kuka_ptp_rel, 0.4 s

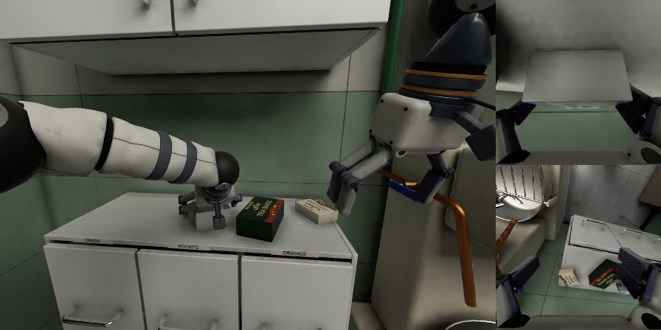R joints 157 35 71 91 -57 -91 39, 403 -153 1134, 30 7 -95, -23 97 0, 120. L joints 141 9 42 76 -94 -58 90, 624 166 1013, 70 32 -64, -41 91 0, 120. Torso joints 428. Camera 115 9 1249, 97 10 -22, 10 -100 0

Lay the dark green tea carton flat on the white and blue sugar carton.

R: PTP_REL {A1 0.24, A2 -0.11, A3 0.11, A4 -0.22, A5 0.03, A6 -0.17, A7 -0.04}
R: GRIP(120.0)
L: PTP_REL {A1 8.15, A2 4.06, A3 4.79, A4 9.26, A5 3.63, A6 -2.33, A7 -4.81}
SET_torso({t1 -1.0})
